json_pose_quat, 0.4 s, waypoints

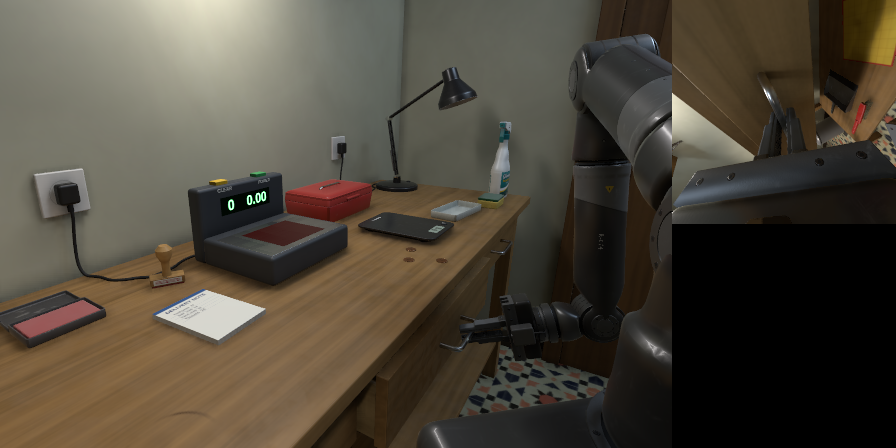R 476 -30 52, 39 87 -29, -22 -22 -95, 10. Camera -142 342 480, 94 -18 -29, -18 -98 0
{"arm": {"position": [0.476, -0.030, 0.052], "rotation": [0.588, -0.775, 0.212, -0.093], "gripper": 0.010}}

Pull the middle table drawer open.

{"arm": {"position": [0.392, -0.115, 0.053], "rotation": [0.586, -0.777, 0.209, -0.096], "gripper": 0.000}}
